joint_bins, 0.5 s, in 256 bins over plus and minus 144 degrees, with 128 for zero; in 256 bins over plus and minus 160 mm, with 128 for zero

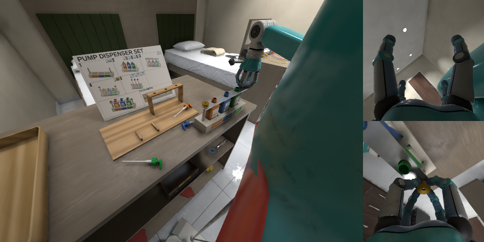R joints -7 48 35 79 44 -101 65, 238 -698 916, 0 1 -100, -15 -99 -1, 21, tips 0 -16 122, 17 0 122, 0 18 123, -17 0 122. L joints 43 -10 4 118 -41 75 -114, 228 105 1460, -71 -41 57, -59 79 -17, 126, tips 0 73 123, 73 0 123, 0 -73 123, -73 0 123. Torso joints 576. Base. Head -52 41. Camera 128 -66 1178, 47 -59 -66, -78 -62 0

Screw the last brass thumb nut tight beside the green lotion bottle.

128 128 128 128 128 128 128 71 128 113 133 148 128 135 128 148 135 109 128 135 128 128 128 128 128 128 128 255 128 128 128 128 128 128 128 128 128 128 128 128 128 128 128 128 128 128
